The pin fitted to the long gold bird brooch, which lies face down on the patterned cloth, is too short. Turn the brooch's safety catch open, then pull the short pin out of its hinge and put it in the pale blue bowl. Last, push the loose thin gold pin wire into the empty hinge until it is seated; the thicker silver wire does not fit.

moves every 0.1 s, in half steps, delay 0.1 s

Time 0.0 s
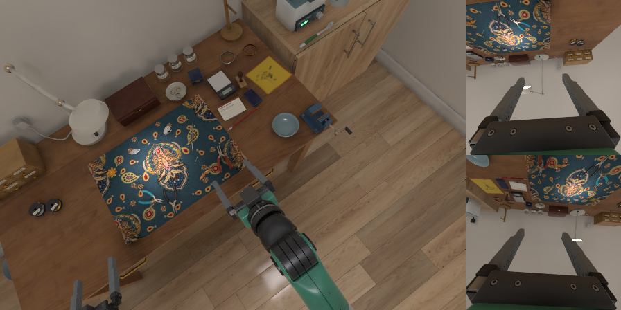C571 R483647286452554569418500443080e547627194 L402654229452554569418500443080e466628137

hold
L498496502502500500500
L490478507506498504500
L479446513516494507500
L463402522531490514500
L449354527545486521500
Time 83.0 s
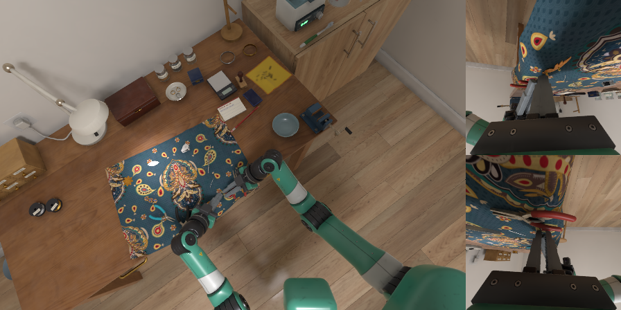C571 R469733287433569471540500408007e547713264 L465734286531568566409500542000e480700197

hold
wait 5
R500504500500502500495
hold
hold
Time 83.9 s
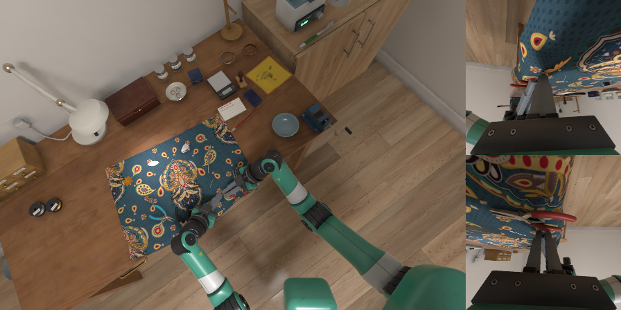C571 R469733287433568471540500408003e548713264 L465734286531568566409500543000e480700197

hold
hold
hold
hold
hold
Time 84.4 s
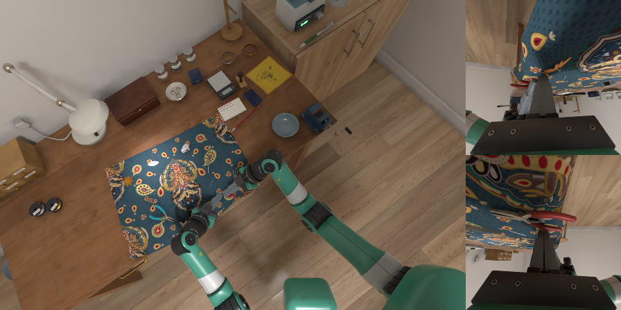C571 R469733287433568471539500408000e548713264 L465734286531568566409500543000e480700197

L500496496
L500488494
L498480492
L498476492
R502500500 L498480494
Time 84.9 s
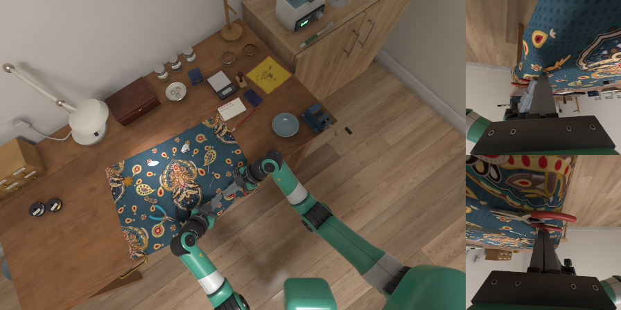C571 R469733287433568471539500408000e548713264 L464732285531568566409500542000e480701197

R502494500 L498486496
R502490500
R502488500
R502488500
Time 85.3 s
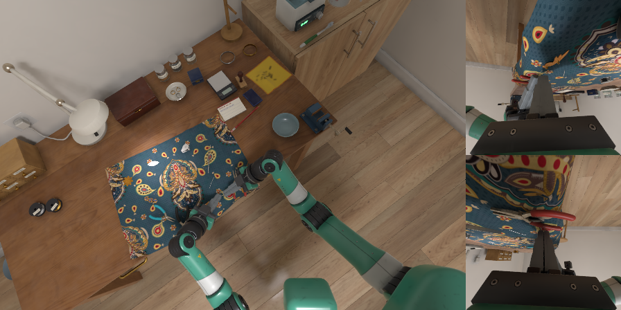C571 R469733287433568471539500408000e548713264 L464730284531568566409500542000e480700197

R502490500
hold
hold
hold
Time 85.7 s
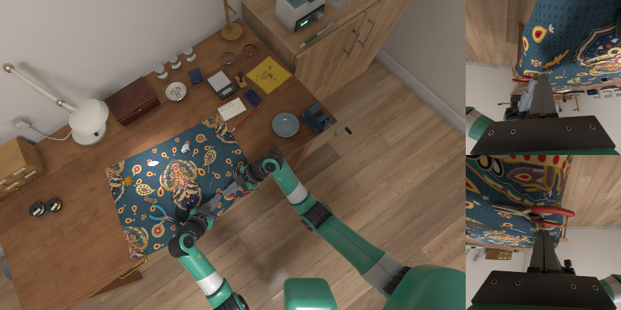C571 R470731287433568471539500408000e547713264 L464730284531568566409500542000e480700197

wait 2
R503488512500504498500
R507476524502508496500
R516462541502516494500
R527458554502524494500
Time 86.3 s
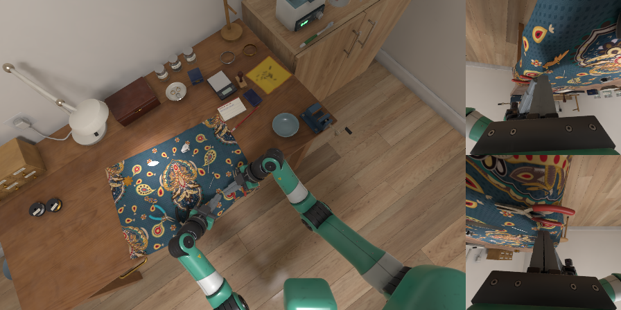C571 R470730288433569472538500407000e547712265 L464730284531568566409500542000e480700197

R544462572502534494500
R557468583502540494500
R568474592502546494500
R572478596502548494500
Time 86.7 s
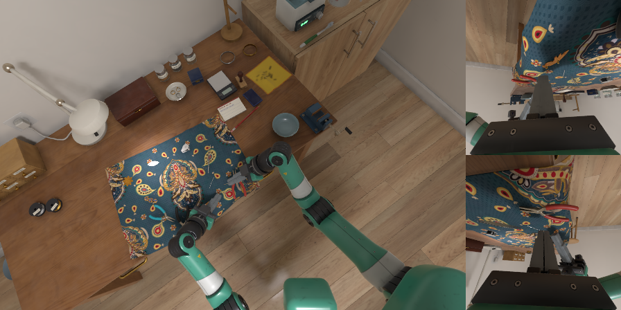C571 R475724297432571483523500403000e549710268 L464730284531568566409500542000e480700197

R574480600502550494500
R576480600500548496500
R582482601500548496500
R588484601500548496500
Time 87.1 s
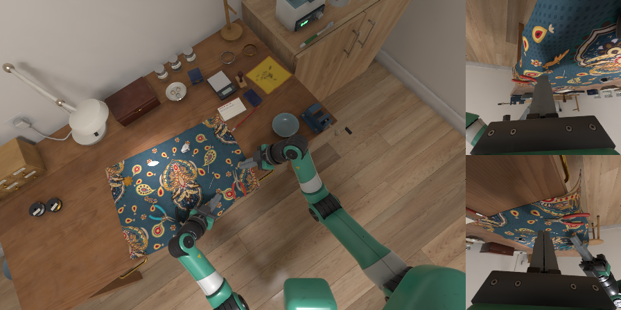C571 R487720312432573501498500400000e555710271 L464730284531568566409500542000e480700197

R598490600500548498500
R604494600500546498500
R610498602500546500500
R612500600500544500500
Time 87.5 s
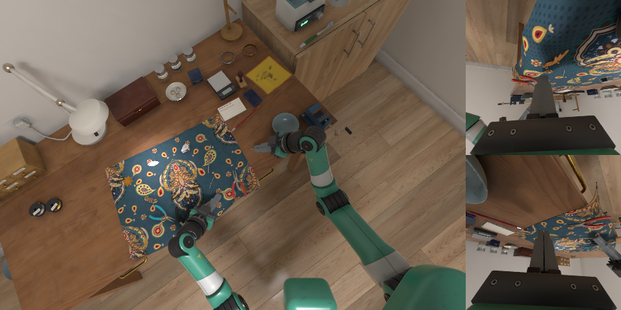C571 R501718328435574518473500404000e561710275 L464730284531568566409500542000e480700197

R608502596500542500500
R601506588500540500500
R589510577502536498500
R574512562502530498500
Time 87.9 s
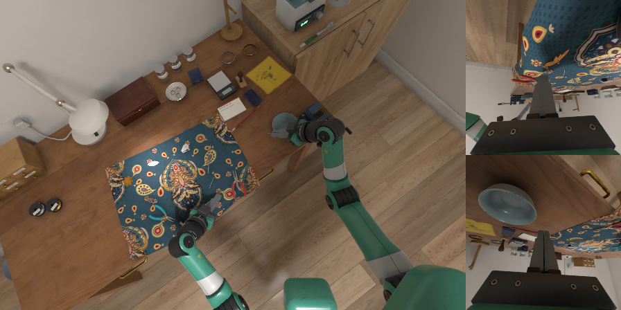C571 R518719342441574532452499412000e569709279 L464730284531568566409500542000e480700197

R555512545502522498500
R538510532500516500500
R523506521500510500500
R515504513
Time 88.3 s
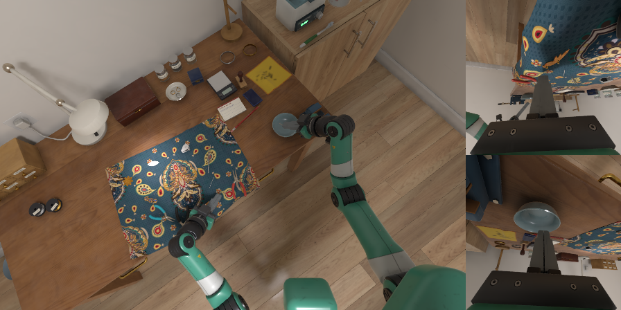C571 R528720351446574540440500420000e573709280 L464730284531568566409500542000e480700197

hold
R504502504500502500500
hold
R500500500
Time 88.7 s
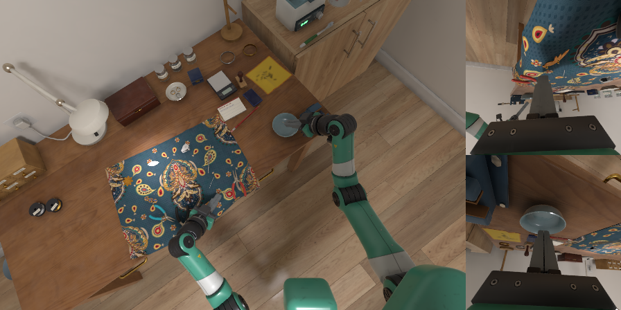C571 R530721352447574541438500421000e574709280 L464730284531568566409500542000e480700197

hold
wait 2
R500518500
R500536500
R502550500
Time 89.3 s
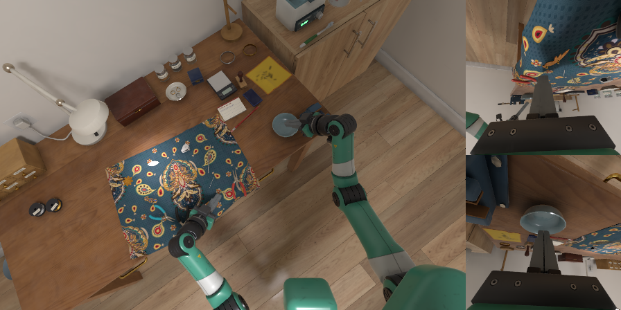C571 R530721352447574541438500421000e574709280 L464730285531568566409500542000e480700197

R502552500
R502540502
R500530502
hold
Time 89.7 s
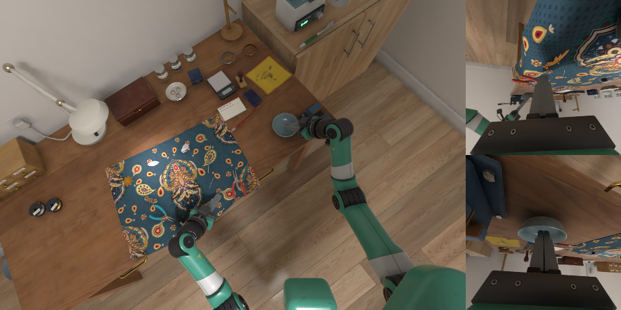C571 R530729352447574541438500421000e575713277 L464730284531568566409500542000e480700197

R500510500
hold
hold
hold
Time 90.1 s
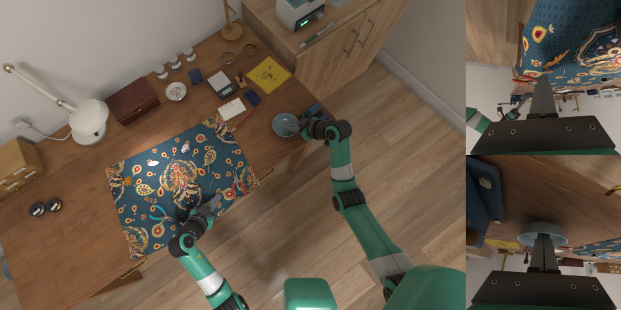C571 R530731353447574541438500421000e575714277 L464730284531568566409500542000e480700197

hold
R500500500500500500510
hold
hold
hold
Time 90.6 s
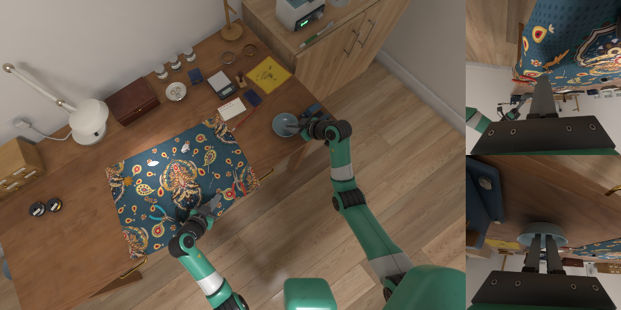C571 R530731353447574541438500421010e575714277 L464730284531568566409500542000e480700197

hold
hold
R500480500
R498458498
R487434491500494500500
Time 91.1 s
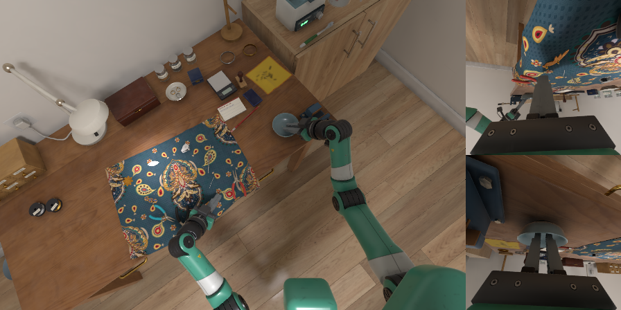C571 R530730352447574541438500421010e575714277 L464730284531568566409500542000e480700197

R471426476500488500500
R443442451500474500500
R416464427500464502500
R396484408500454502500
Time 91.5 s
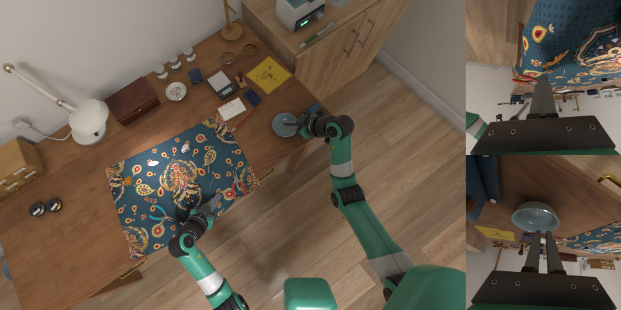C571 R525720348445574537444500417010e573709279 L464730285531568566409500542000e480700197

R388494398502452502500
R386498397500450502500
R386498397500448502500
R390502396500448502500
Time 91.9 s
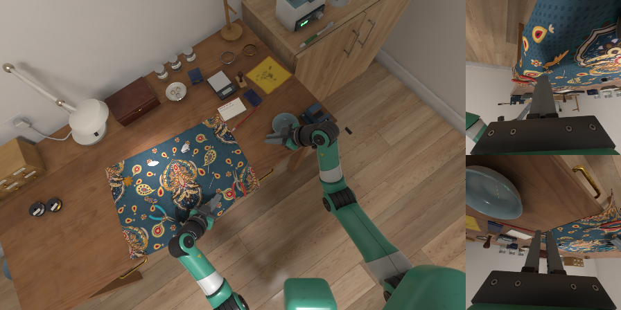C571 R508719334436574523467500406010e566710277 L464730284531568566409500542000e480700197

R394504398500448502503
R406508403500448504500
R416514407500448504500
R425516410498450506496
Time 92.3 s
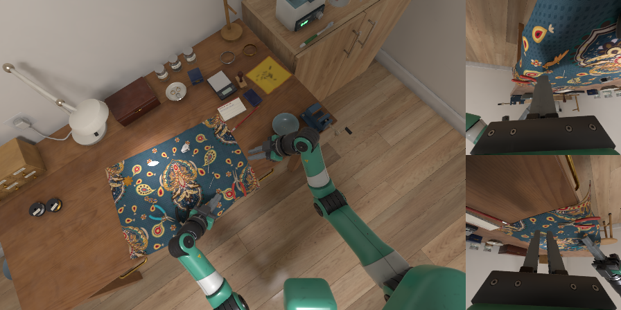C571 R492719318432573504494500400013e558709274 L464730284531568566409500542000e480700197

R429520410498450506500
R431520412498450506500 L494502506
R431520412498450504500 L489506515
R433520416498452504500 L487510519
